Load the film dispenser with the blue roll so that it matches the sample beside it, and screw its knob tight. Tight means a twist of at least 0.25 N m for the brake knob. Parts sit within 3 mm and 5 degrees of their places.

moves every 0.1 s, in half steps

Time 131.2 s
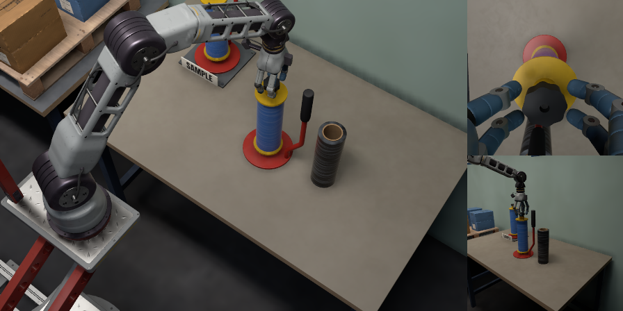C558 R521837517500600500531500595048t519468646i518532646m482532646r482468646e445745469

R500500500500374500500
R500500500500374500500
R500500500498376500500
R500500498498376500500
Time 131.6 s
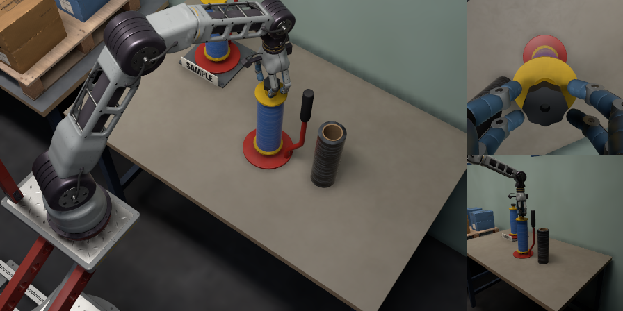C558 R521837517500600500448500585048t519468646i518532646m482532646r482468646e445745469

R500500500500374500500
R500500500500374500500
R500500500500374498500
R500500500500400498500
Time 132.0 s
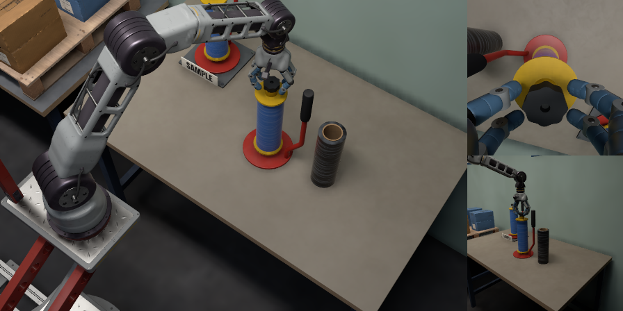C558 R521837517500600500401500515048t519468646i518532646m482532646r482468646e445745469

R500500500500446500500
hold
hold
hold
R500500500500502500500t500501500i500499500m500499500r500501500
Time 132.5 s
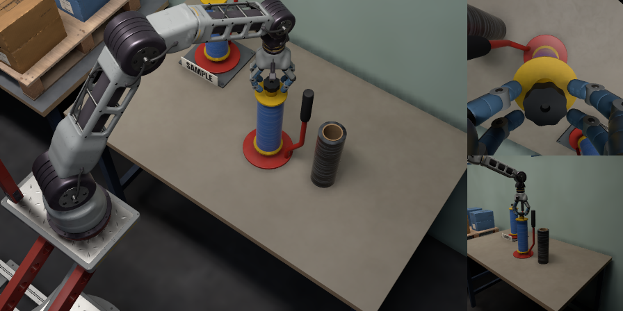C558 R521837517500600500400500502048t519468646i518532646m482532646r482468646e445745469

Rt500504500i500495500m500495500r500505500
R500500500500504500500t500508500i500492500m500492500r500508500
R500500500500504500500t500510500i500489500m500489500r500511500
R500500500500510500500t500511500i500489500m500489500r500511500
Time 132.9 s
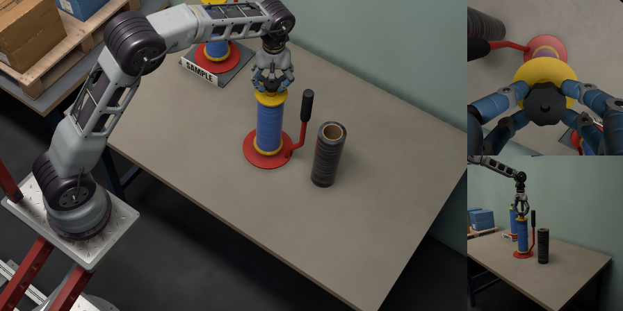C558 R521837517500600500400500504031t519477646i518524647m482523647r482476647e445745469

R500500500500518500500t500502500i500496499m500496499r500504499
R500500500500538500500t500509496i500484494m500485494r500515494
R500500500500560500500t500519491i500470486m500471486r500529486
R500500500500588500500t500525488i500463481m500464481r500537481
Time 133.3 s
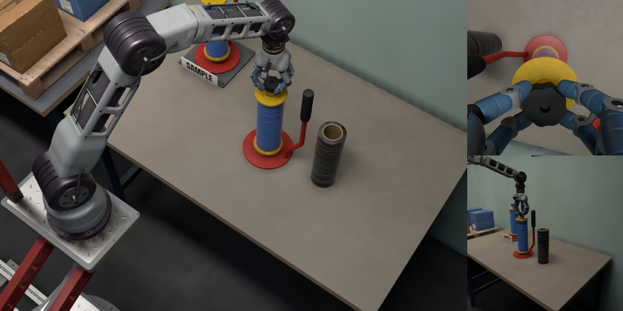C558 R521837517500600500404500528025t519480645i518521646m482520645r482479645e445745469

R500498500500610500500t499518493i500472487m500473488r500528488
R500498500500622500500t499516493i500474488m500475489r500526488
R500498500502624500500t499519492i500470486m500472487r500529486
R500498500502624500500t499522490i500467483m500468484r500533483
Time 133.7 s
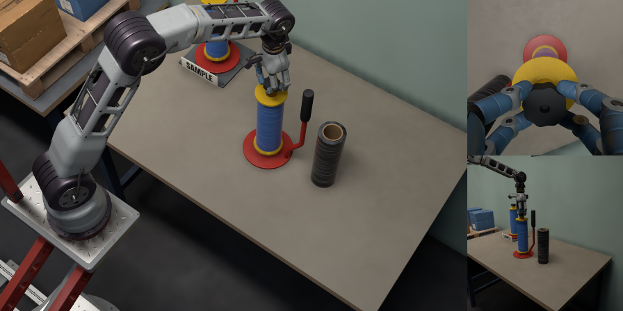C558 R521837517500600500453500588024t519480645i518520646m482519645r482480645e445745469

R500498500500624500500t499523489i500465481m500467482r500535482
R500498500500624500500
R500498500502624500500
R500498500502626500500
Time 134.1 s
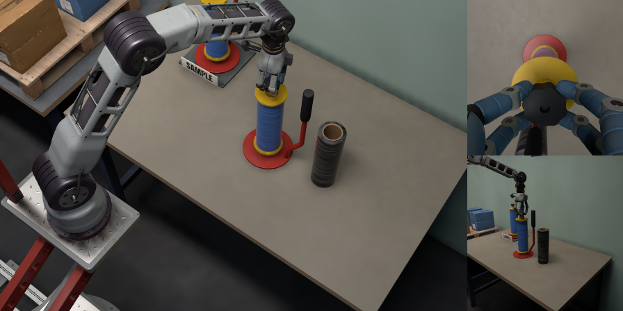C558 R521838517500600500546500589023t519480645i518520645m482519645r482480645e445745469

R500498500502626500500
R500498500500624500500
R500498500500624500500
R500498500502624500500
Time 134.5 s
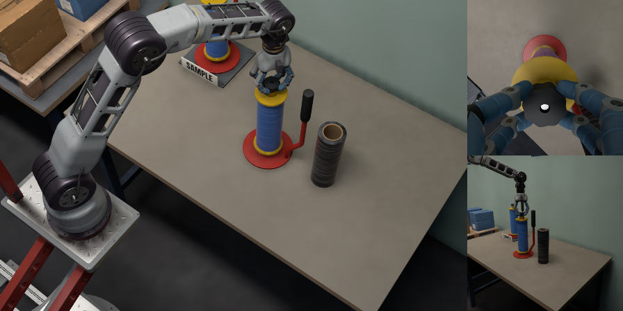C558 R521838517500600499598500522023t519481645i518520645m482519645r482480645e445745469

R500498500502624500500
R500498500502624500500
R500498500500624500500
R500498500500624500500
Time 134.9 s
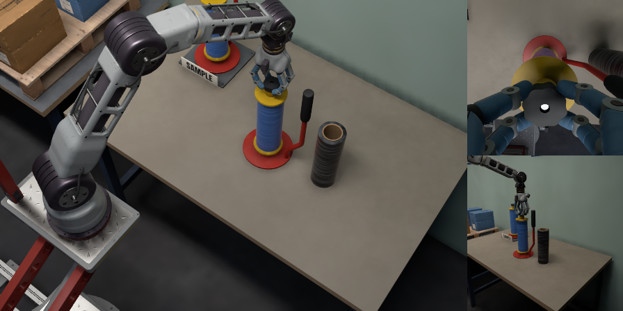C558 R521838517500600500586500450024t519480645i518520645m482519645r482480645e445745469

R500498500500624500500
R500498500502624500500
R500496500502624500500
R500496500500624500500
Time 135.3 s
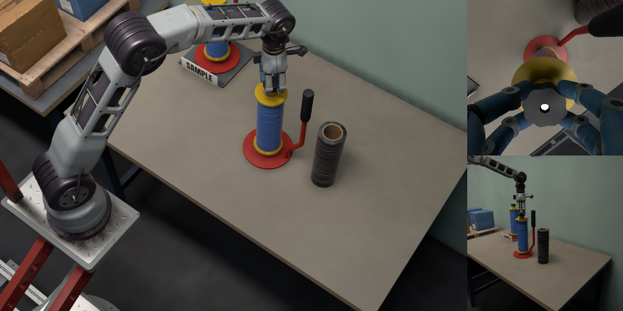C558 R521838517499600500508500400024t519480645i518520645m482519645r482480645e445745469

R500498500500624500500
R500498502500624500500
R500496500500618500500
R500496500500578500500
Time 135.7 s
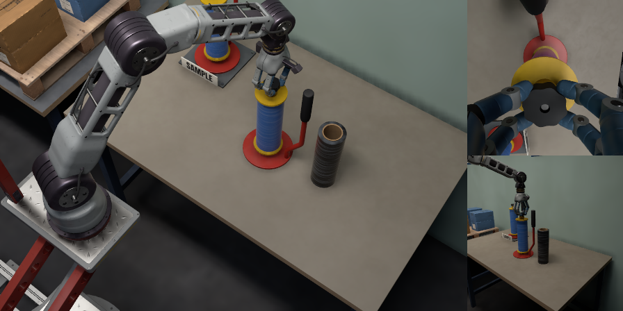C558 R521838517500600500432500427023t519480645i518520645m482519645r482480645e445745469

hold
Rt499520491i500469485m500470486r500531485
Rt499515494i501476490m501478491r501524490
hold
hold
Rt499515494
R500494500m501477490
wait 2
Rt500508498i500487496m500488496r500513496
R500494500500498500500t500500499i500499500m500499500r500501500
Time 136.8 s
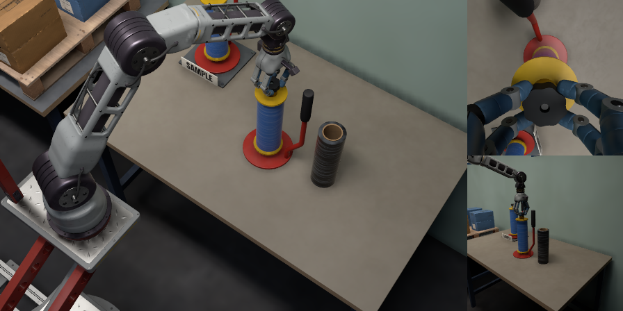C558 R521838517500600500428500430025t519480645i518521646m482520645r482479646e445745469

Rt500499500i500501500m500501500r500499500
R500496500500496500500
R500498500500494500500t500499500i500500499m500500499r500500499
R500498500500488500500i500500499m500500499r500500499
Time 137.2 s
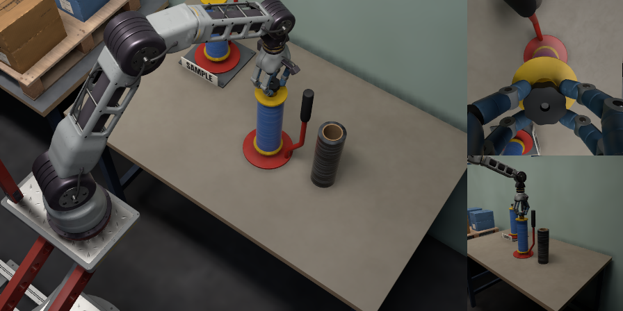C558 R521837517500600500430500428030t519478646i518523646m482522646r482477646e445745469

R500500500500470500500t500495500i500504500m500504500r500496500
R500500500500450500500t499490500i500509500m500510500r500491500
R500500500500418500500t499492501m500512501
R500500500498392500500m500507501r500495501
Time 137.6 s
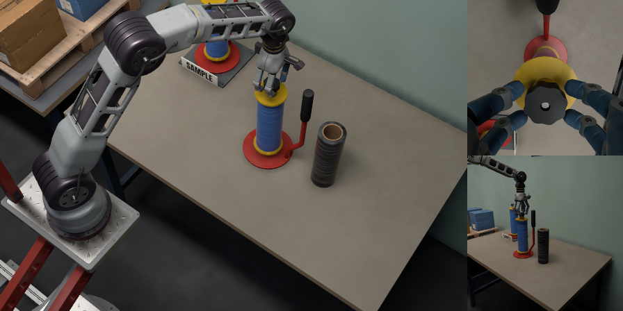C558 R521837517500600500458500409045t519469646i518530646m482530646r482470646e445745469

R500500500498378498500m500502501
R500502500500376500500m500499500
R500500498500376500500
R500500500500376500500
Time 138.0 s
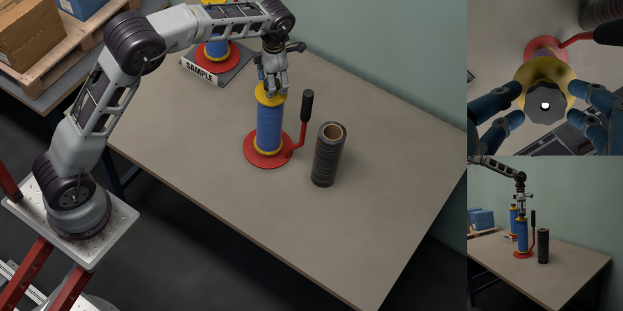C558 R521837517500600500541500409048t518468646i518532646m482532647r482468647e445745469

R500500500500374500500
R500500500500374500500
R500500500500376500500
R500500500500376500500
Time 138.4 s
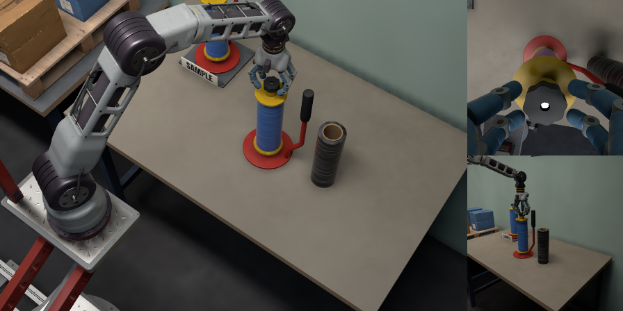C558 R521837517500600500596500472048t518468646i518533646m482532646r482468647e444745469

R500500500498374500500
R500500500500374498500
R500500500500374500500
R500500500500376500500
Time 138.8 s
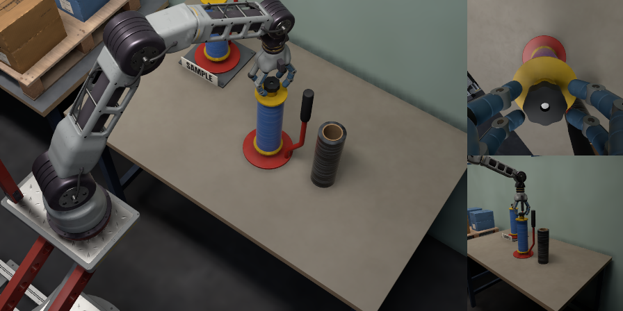C558 R521837517500600500583500555048t518468646i518533646m482532646r482468647e444745469

R500500500498376500500
R500500500500376500500
R500500500500374500500
R500500500500374500500
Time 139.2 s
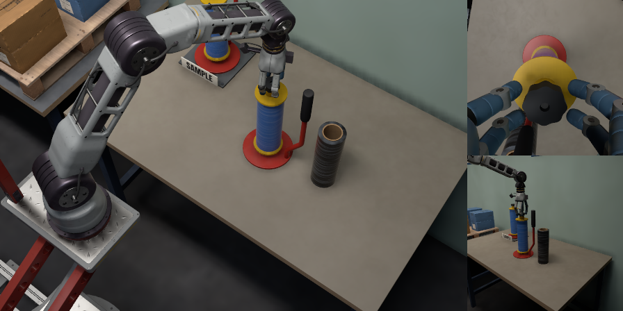C558 R521837517500600500512500599048t518468646i518533646m482532646r482468647e445745469

R500500500498374498500
R500500500498376498500
R500498500500376500500
R500500500500376500500
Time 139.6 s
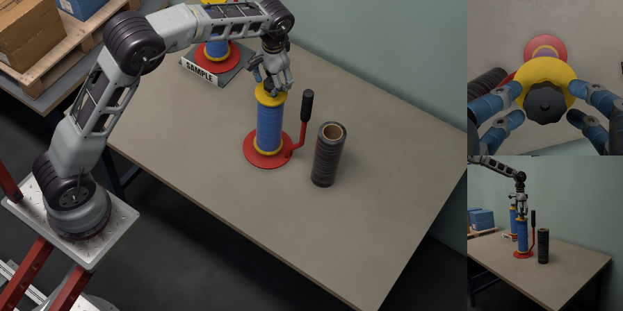C558 R521837517500600500432500573048t518468646i518533646m482532646r482468647e444745469

R500502500498374500500
R500500500498382500500
R500500500500422500500
hold
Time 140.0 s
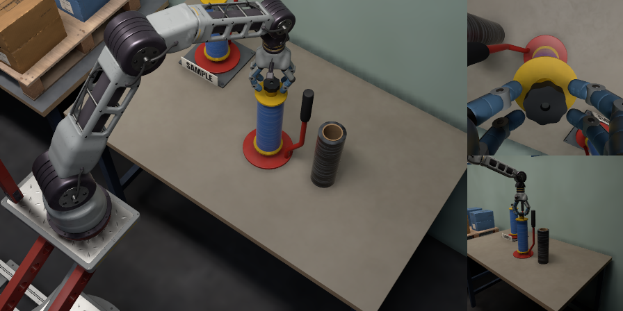C558 R521837517500600500400500507048t518468646i518533646m482532646r482468647e445745469

hold
hold
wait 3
R500502500
R500504500
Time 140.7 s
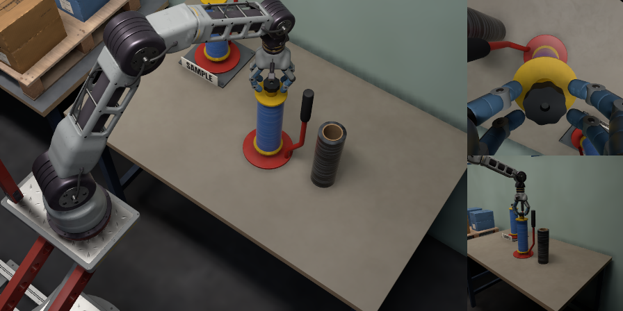C558 R521837517500600500400500505048t518468646i518533646m482532646r482468647e444745469

hold
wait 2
Rt500503500i500497500m500497500r500504500
R500500500500502500500t500507500i500494500m500493500r500507500
Rt500510500i500491500m500490500r500510500
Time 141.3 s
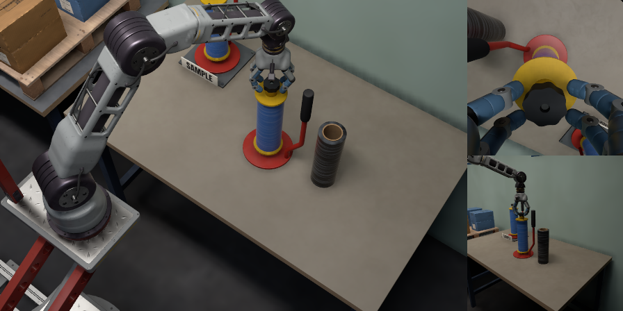C558 R521837517500600500400500505043t518471647i518530646m482529646r482471647e445745469

R500500500500504500500t500511500i500489500m500489500r500511500
R500500500500508500500t500505500i500489500m500490500r500506499
R500500500500518500500t500501500i500500501m500499500r500502499
R500500500500538500500t500511496i500486495m500485494r500517494
